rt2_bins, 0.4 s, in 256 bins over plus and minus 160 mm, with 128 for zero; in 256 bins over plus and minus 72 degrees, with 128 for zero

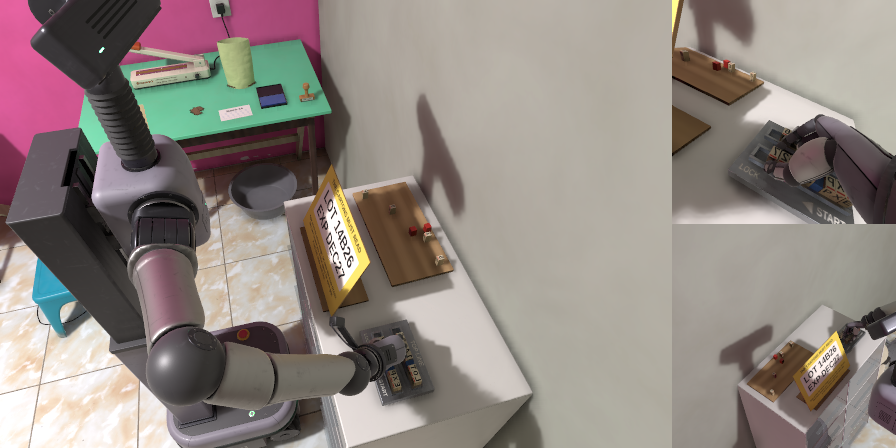R 435 -300 40, 1 52 -86, 100 0 1, 10, tips 13 23 104, 13 54 105, 5 38 53, -8 36 47. Base. Camera 264 -672 899, 14 63 -76, 97 -23 -2

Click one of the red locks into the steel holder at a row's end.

0 128 128 132 128 128 128 216 127 127 128 128 130 128 128 127 133 128 126 134 128 128 128
